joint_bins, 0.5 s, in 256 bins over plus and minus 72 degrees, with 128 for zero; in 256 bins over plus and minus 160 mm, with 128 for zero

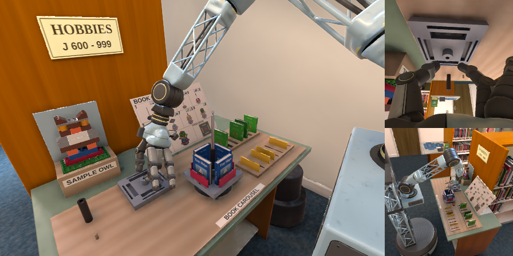R joints 26 51 40 113 -7 20 -165, 678 178 84, 6 46 -89, -99 15 1, 41, tips 0 -33 175, 30 125 157, 0 31 178, -30 124 158. Torso joints 549. Camera 182 450 499, 62 -66 -43, -74 -67 -5

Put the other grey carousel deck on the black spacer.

128 134 128 127 118 125 135 47 128 134 128 128 128 128 128 121 128 128 128 128 128
